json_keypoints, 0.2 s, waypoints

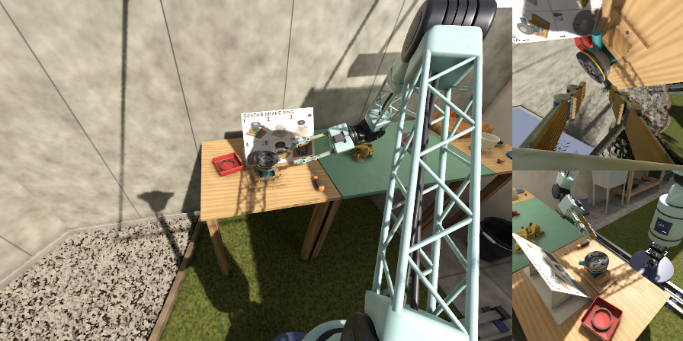R 774 -134 196, 12 92 -36, -76 -15 -63, 54. Base. Camera 62 194 778, 73 -14 -67, -19 -98 0
{"arm": {"points": [759.8, -244.9, 239.9, 802.1, -128.4, 219.5, 745.6, -139.6, 172.9]}, "base": [0.0, 0.0, 0.000]}

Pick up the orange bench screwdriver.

{"arm": {"points": [677.0, -279.6, 180.0, 780.2, -208.6, 170.6, 723.6, -168.2, 145.3]}, "base": [0.0, -0.5, 0.000]}
